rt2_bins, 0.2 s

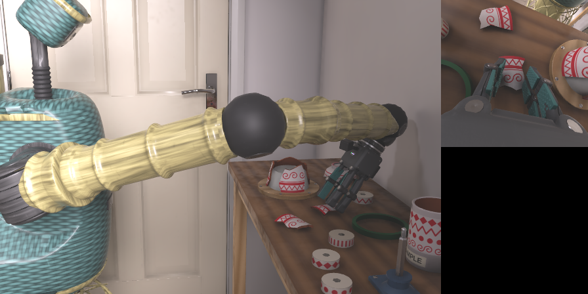R 768 -89 29, -56 -10 -82, -17 99 -1, 44. Camera 458 -1226 459, 3 97 -25, 100 -3 0

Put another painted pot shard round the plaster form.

0 127 129 133 128 128 128 173
